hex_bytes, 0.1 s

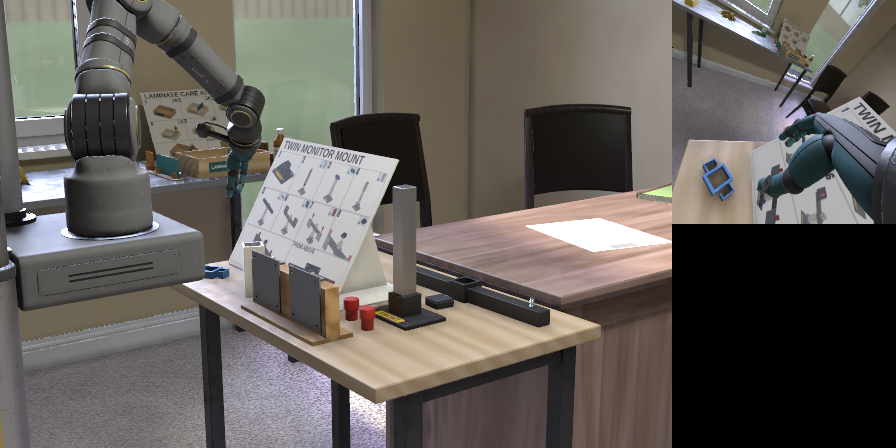R -216 333 1838, -22 97 4, 10 -2 99, 56, tips 13 5 105, 20 74 105, 6 74 105. Base. Camera 514, 0 22 98, 100 2 0

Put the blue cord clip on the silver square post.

7C77B89187C38B08A74EF800800800800800800800800800800800800
